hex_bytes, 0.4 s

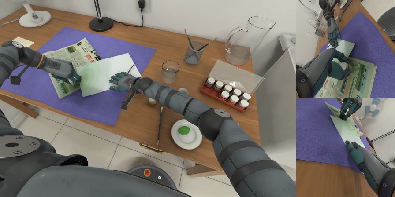R -106 559 385, -4 98 21, -78 -17 60, 30, tips 56 104 74, 27 143 97, 5 153 102, -17 144 98, -40 123 85. L -359 501 404, -1 98 21, -100 -2 5, 18, tips 16 -30 124, 24 -61 126, 6 -66 127, -10 -43 56, -22 -42 51. Camera 1281, 0 85 53, 100 0 0

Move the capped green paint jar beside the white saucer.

800800800800800800D928008008008018118038008008008008008008008008007D2805717800800800F6A7FA83D8168047E580D8017E880D800800800800800800
